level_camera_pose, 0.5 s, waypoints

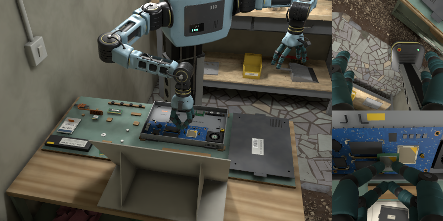R 36 840 1016, -4 99 -13, 97 1 -23, 9, tips 19 -12 131, 19 14 132, -19 6 130, -19 -5 130. L 509 706 1264, 0 100 0, -93 0 -36, 112, tips 19 66 131, 19 -66 131, -19 -66 131, -19 66 131. Base. Camera 925, -2 60 80, 100 3 0
R509710504496599487597501477009t500500500i500500500m500500500r500500500 L627676566500600500407500464112t500500500i500500500m500500500r500500500 B500500500

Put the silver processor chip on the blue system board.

R519716501497599486597500477000t500513494i500479490m500483491r500517491
